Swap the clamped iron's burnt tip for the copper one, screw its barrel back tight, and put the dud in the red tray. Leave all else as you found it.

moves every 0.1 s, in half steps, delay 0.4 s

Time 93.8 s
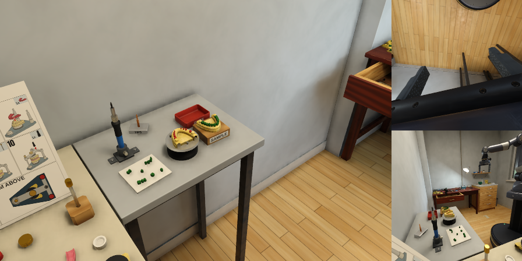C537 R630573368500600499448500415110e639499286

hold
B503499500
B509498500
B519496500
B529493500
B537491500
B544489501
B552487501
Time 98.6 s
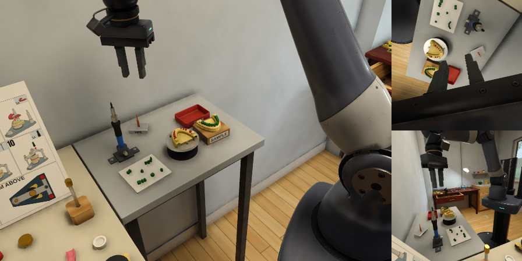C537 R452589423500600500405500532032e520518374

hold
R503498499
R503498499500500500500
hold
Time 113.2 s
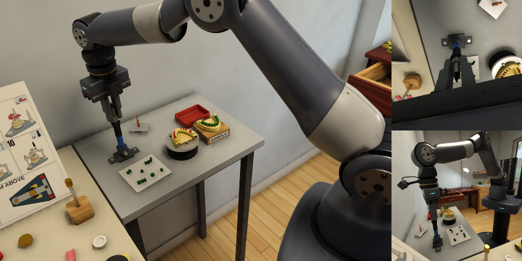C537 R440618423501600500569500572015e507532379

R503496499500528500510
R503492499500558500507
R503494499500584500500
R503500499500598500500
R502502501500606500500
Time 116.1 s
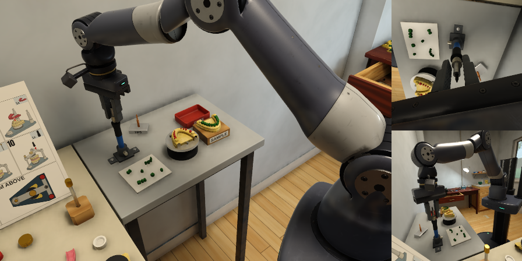C537 R440618423501600500421501562022e507532379

R501498498499602502500
R503500499499564502500
R502500501500522500500
hold
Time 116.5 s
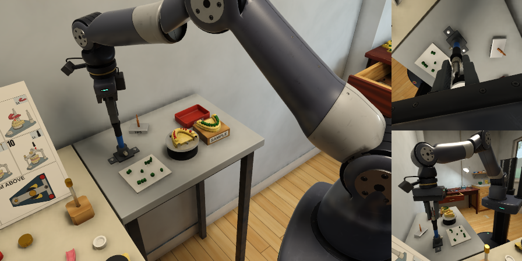C537 R440618423501600500500500600022e507532379

hold
R503498499500470500485
R504498497500440500500
R504498497500416500500
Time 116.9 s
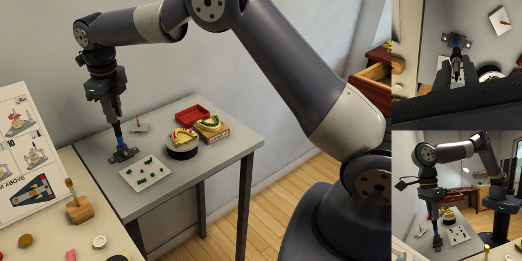C537 R440618423500600500538500593022e507532379

R503498499500400500500
R504498497500394500500
R504498497500392500500
R504498497500392500500
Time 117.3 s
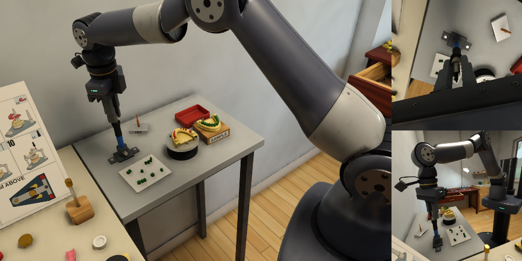C537 R440618423500600500509500600016e507532379

R504498497500392500500
R504498497500392500500
R504498497500392500500
R504498497500394500500
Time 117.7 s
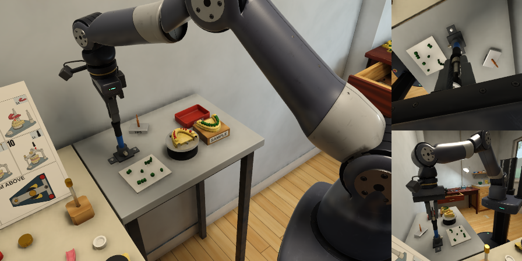C537 R440618423500600500444500583015e507532379

R504498497500394500500
R504498497500392500500
R504498497500392500500
R504498497500392500500
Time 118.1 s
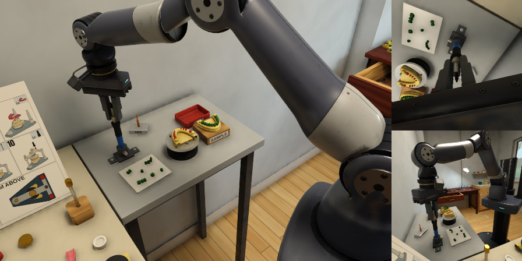C537 R440618423500600500401500516015e507532379

R504498497500394500500
R504498497500394500500
R505498498500392500500
R505496498500394500500
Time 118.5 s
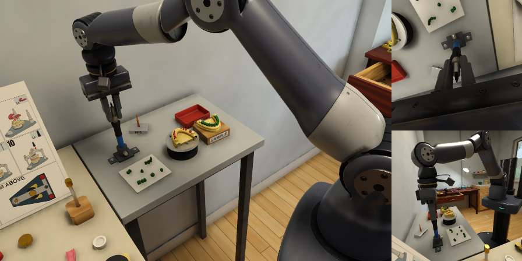C537 R440618423500600500420500440015e507532379

R505496498501392498500
R505496498501392498500
R505496498500392500500
R505496498500394500500
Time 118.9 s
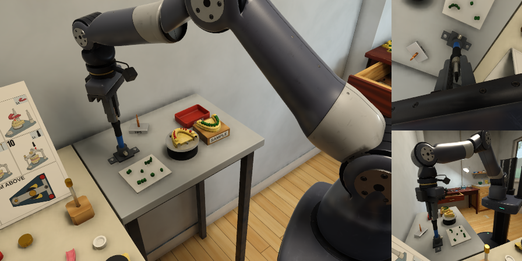C537 R440618423500600500498500400015e507532379

R505496498500392500500
R505496498500392500500
R505494498500392500500
R504494500500394500500
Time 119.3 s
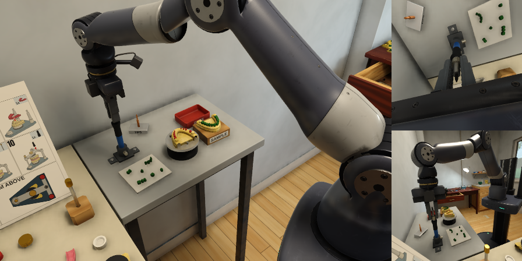C537 R440618423500600500563500423015e507532379

R504492500500394500500
R504492500500392500500
R503490499502398501500
R503490499502438501500
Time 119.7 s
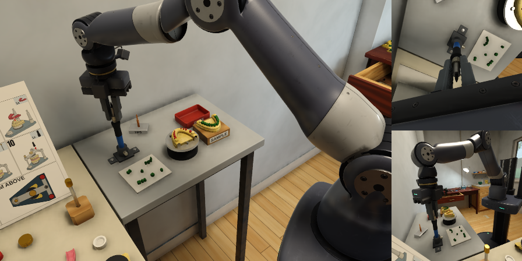C537 R440618423500600499600500492015e507532379

R503490499500476500500
hold
hold
R503498499500500500500
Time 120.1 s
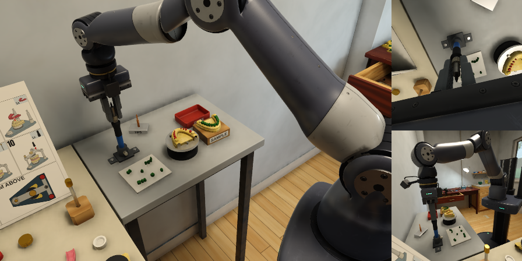C537 R440618423501600500572500569015e507532379

hold
hold
hold
R503496499500530500510
R503492499500560500507
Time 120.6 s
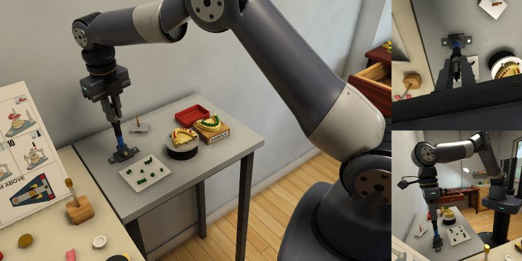C537 R440618423501600500568500573015e507532379

R503494499500584500500
R503500499500598500500
R503502499500604500500
R503500499500608500500
R503500499500608500500
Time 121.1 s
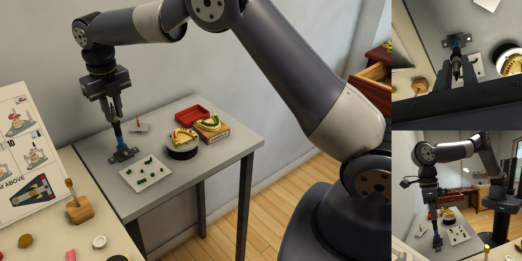C537 R440617423501600500587500549022e507532379

R503500499500606500500
R503500499500608500500
R502498501500608500500
R500498500500606500500
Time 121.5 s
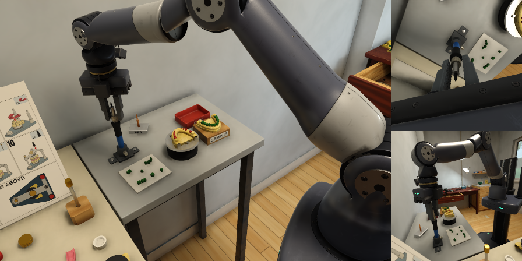C537 R440617423501600500599499483022e507532379

R503498499500606500500
R503498499500608500500
R503498499500608500500
R503498499500606500500
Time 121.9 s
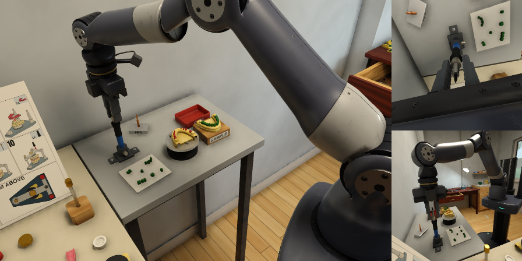C537 R440617423501600500547499412022e507532379

R503498499500608500500
R500498500502608501500
R500498500502606501500
R503498499499608502500
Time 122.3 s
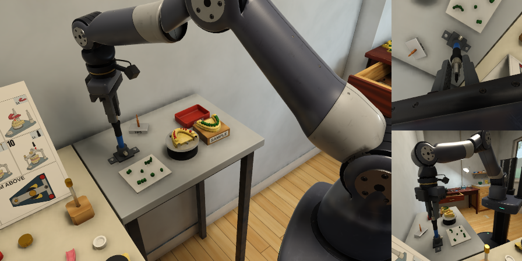C537 R440617423501600500469500405022e507532379

R503498499499608502500
R503498499500608500500
R503498499500606500500
R502500501500606500500
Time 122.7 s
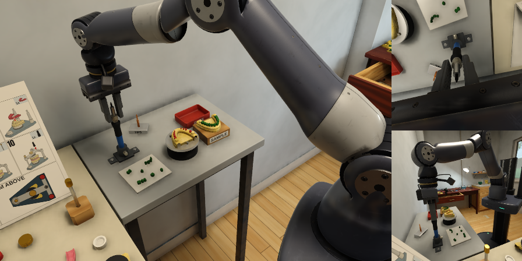C537 R440617423501600500415501447022e507532379

R502498501500608500500
R503498499500608500500
R503498499500608500500
R501498498500606500500
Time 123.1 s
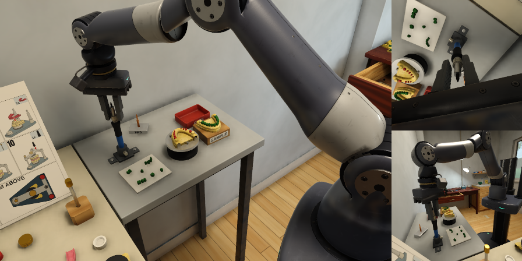C537 R440617423501600500403501525022e507532379

R500500500502608501500
R503498499502608501500
R503498499500600500500
R503498499500562500500
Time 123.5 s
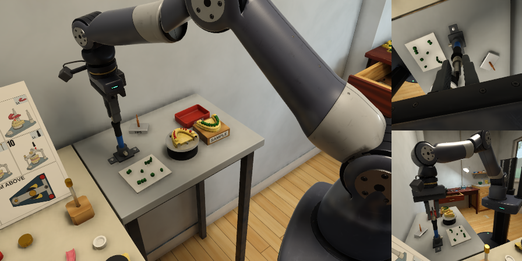C537 R440617423501600500452501587022e507532379

R502500501500522500500
hold
hold
R503498499499472502485
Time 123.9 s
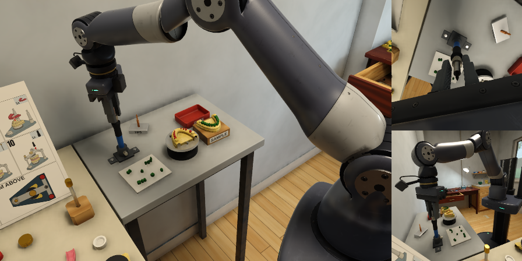C537 R440617423501600500533500594022e507532379

R503498499499442502500
R503498499500418500500
R501498498502402501500
R501498498500394500500
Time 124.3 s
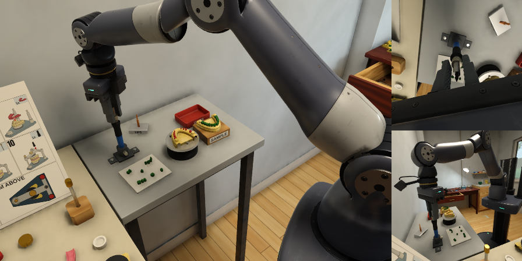C537 R440617423501600500537500593022e507532379

R501498498500394500500
R502498497500392500500
R502498497500392500500
R502498497500392500500
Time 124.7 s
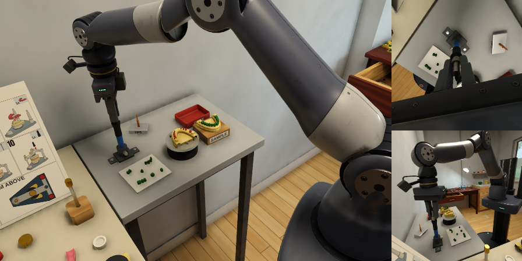C537 R440617423500600500480500598015e507532379

R502498497500392500500
R503498495500392500500
R505498496500394500500
R505498496500394500500
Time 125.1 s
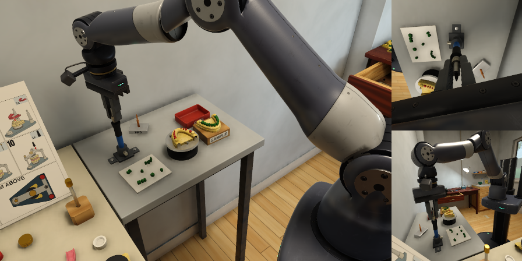C537 R440617423500600500416500554015e507532379

R505498496498392499500
R505498496498392499500
R505498496500394500500
R506498497501392498500
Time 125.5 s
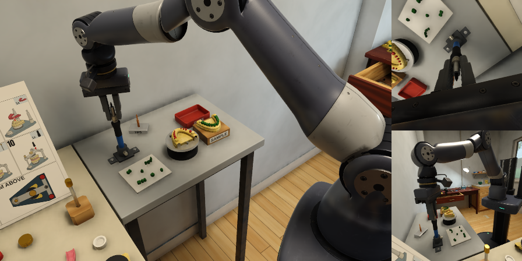C537 R440617423500600500406500467015e507532379

R506498497501392498500
R506498497499392497500
R506498497501392498500
R505498498501392498500
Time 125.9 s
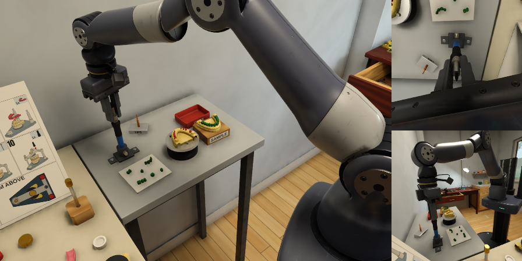C537 R440617423499600500458500409015e507532379

R507498499501392498500
R507496499501392498500
R507496499501392498500
R504496500501394498500
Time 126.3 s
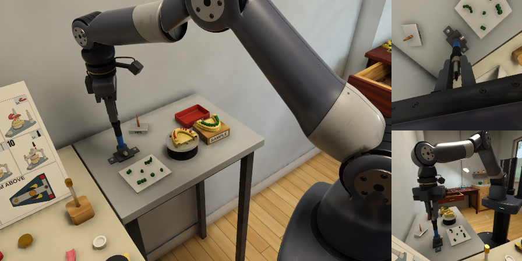C537 R440617423500600500537500407015e507532379

R504494500501394498500
R504494500500392500500
R504492500502392501500
R504492500502392501500
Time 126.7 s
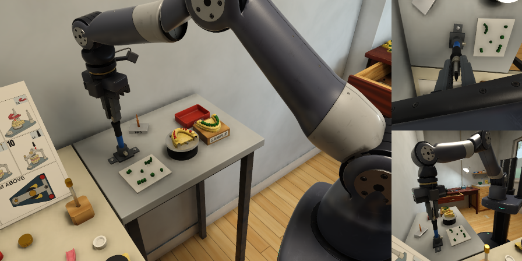C537 R440617423500600500589500454015e507532379

R504490500500400500500
R503490499500436500500
hold
hold
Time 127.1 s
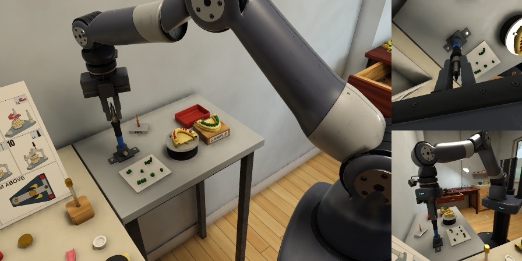C537 R440617423500600500595500532015e507532379

hold
R503498499
hold
hold
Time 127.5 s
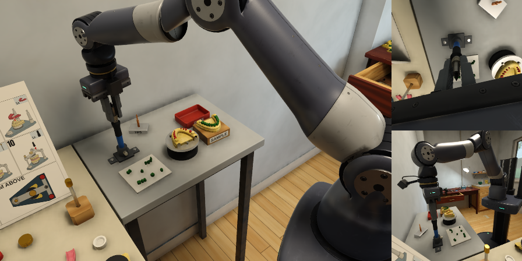C537 R440617423500600500569500572015e507532379

hold
R503496499500528500510
R503492499500558500507
R503494499500584500500
R502500501500600500500
R502502501500606500500
R503502499500608500500
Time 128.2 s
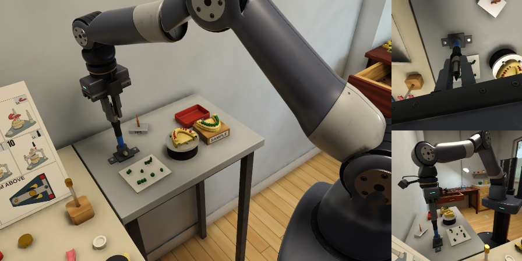C537 R440617423500600500575500566017e507532379

R503502499500608500500
R503500499500608500500
R503500499500610500500
R503498499500608500500
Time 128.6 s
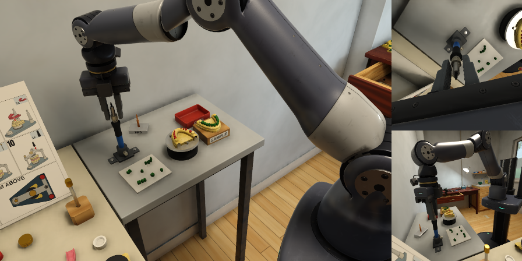C537 R440617423500600500600500502022e507532379

R500498500500610500500
R500498500499610502500
R503498499499610502500
R504498500500610500500
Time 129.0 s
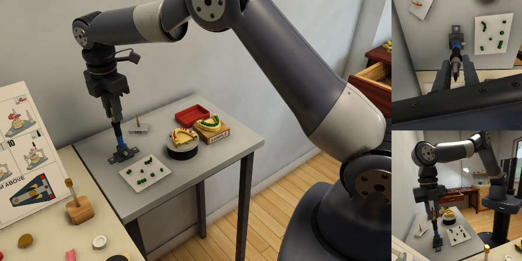C537 R440617423500600500570500429022e507532379

R503498499500608500500
R501498498500610500500
R501498498500608500500
R502500501500608500500
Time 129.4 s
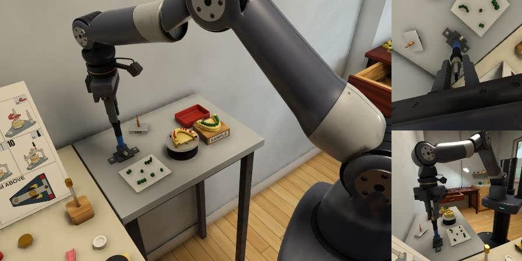C537 R440617423500600500485500401022e507532379

R502500501499610502500
R503498499499610502500
R503498499500608500500
R503498499500608500500
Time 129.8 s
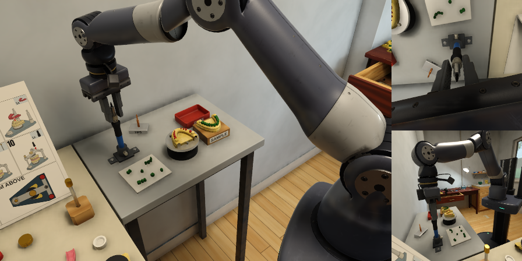C537 R440617423501600500424501435022e507532379

R503498499500608500500
R503498499500610500500
R502498501500610500500
R502498501499602502500
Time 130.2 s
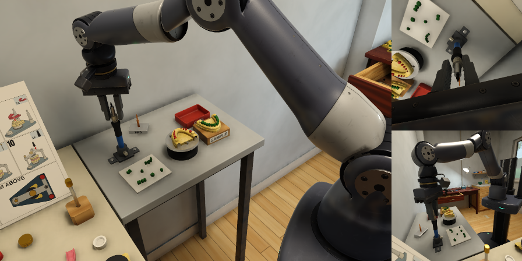C537 R440617423500600500401500512022e507532379

R503498499499564502500
R503498499500522500500
hold
hold
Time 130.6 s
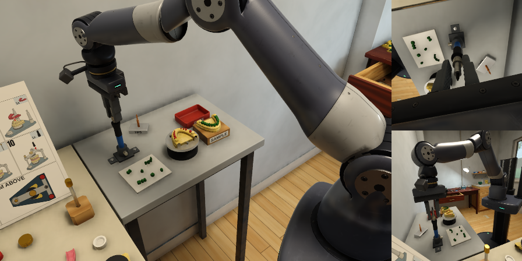C537 R440617423501600500440501580022e507532379

R501498498500472500485
R500498500500442500500
R500498500500418500500
R501498498500402500500
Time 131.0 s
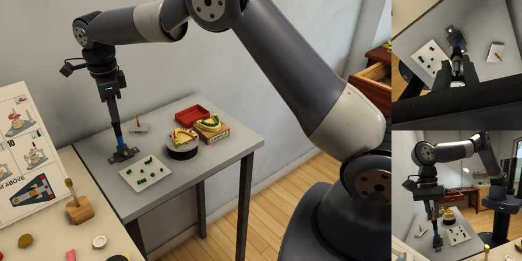C537 R440617423500600500465501594022e507532379

R502498497500396500500
R502498497500396500500
R502498497500396500500
R502498497500396500500
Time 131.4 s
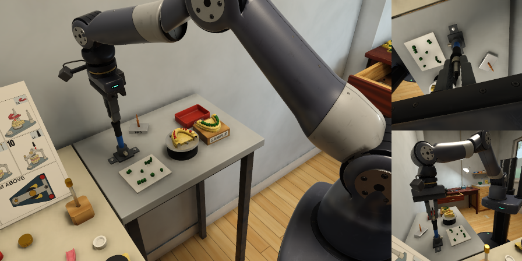C537 R440617423501600500434501575015e507532379

R502498497500394500500
R504498497500396500500
R504498497500396500500
R504498497500396500500
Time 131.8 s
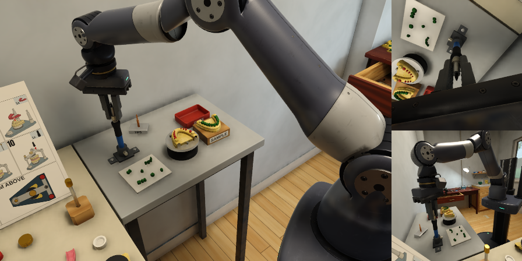C537 R440617423500600500400500506015e507532379

R504498497500394500500
R504496497500394500500
R504496497500396500500
R504494497500396500500
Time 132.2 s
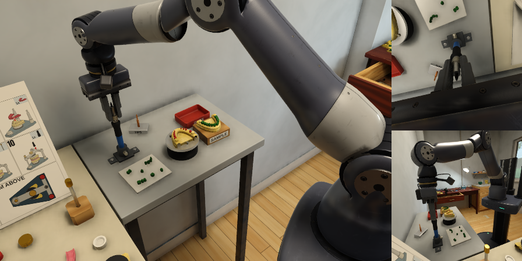C537 R440617423500600500425500434015e507532379

R504494497500396500500
R503494499500402500500
R503496499500438500500
hold
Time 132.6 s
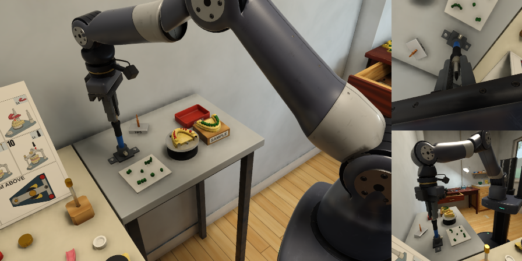C537 R440617423500600500494500400015e507532379

hold
hold
R503478499500516500500
R503458499500532500500
